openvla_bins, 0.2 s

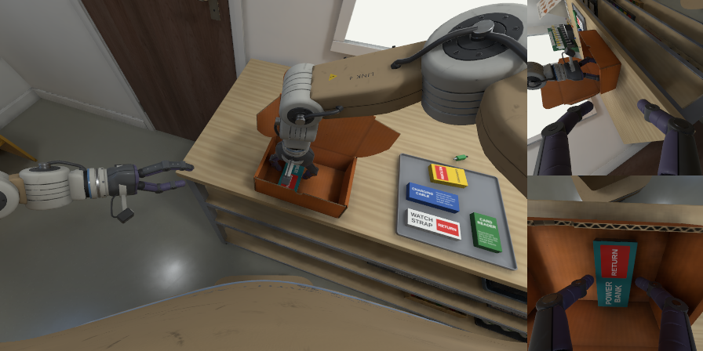R 80 -11 646, 6 37 93, -94 -30 18, 61, tips 0 -40 146, 0 38 147. L -191 2 540, 83 -8 56, -47 45 76, 65, tips 0 41 146, 0 -40 147. Base. Head 0 58. Camera 1398, 0 -52 -85

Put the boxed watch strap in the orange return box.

131 119 104 131 129 127 104 128 131 127 128 123 127 128 128 128 128 128 128 132 128 128 128 128 128 128 128 128 128 128 128
